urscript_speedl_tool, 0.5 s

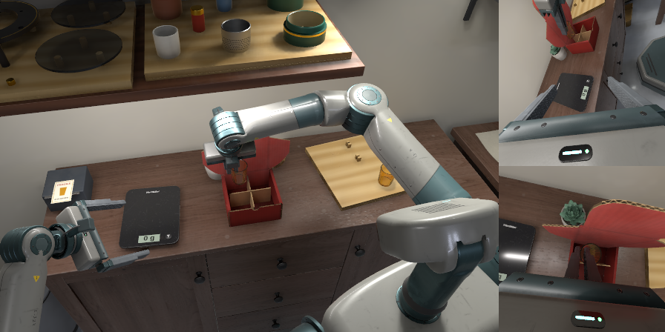R -57 821 786, -1 91 40, 98 -7 17, 10. L -293 782 548, 45 66 60, 49 38 -78, 128. Base. Camera 961, -1 72 70, 100 1 0

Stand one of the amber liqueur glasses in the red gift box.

speedl(in_tool([-0.046, -0.010, 0.109, 0.00, 0.00, 0.00]), a=5) # right
rq_move(240) # right
speedl(in_tool([0.000, 0.000, 0.000, 0.00, 0.00, 0.00]), a=5) # left
rq_move(0) # left
set_base([0.000, 0.000, 0.000])
